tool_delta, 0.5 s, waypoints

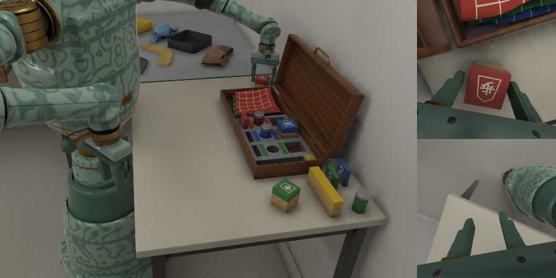R -217 592 697, 0 100 1, -75 -1 66, 40. L 236 690 1460, -5 99 -13, -94 0 33, 70. Base. Camera 1537, 1 56 83, 100 -1 0

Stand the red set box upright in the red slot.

R500500500 L499500501500500500460 B500500500
